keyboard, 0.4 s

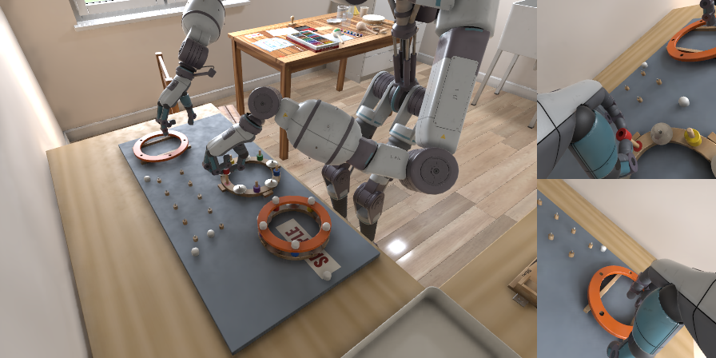R -330 590 1004, -2 100 -1, -71 -2 -70, 61, tips 25 10 151, 25 113 154, 7 69 133. L -131 599 737, -2 100 -2, 94 3 33, 6, tips 24 -39 133, 27 -75 135, 9 -56 79. Base. Camera 1428, -1 64 76, 100 1 0

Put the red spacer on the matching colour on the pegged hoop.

R> z58 thumb -3 -8 -1 index 3 6 -1 middle 0 26 2 L> x6
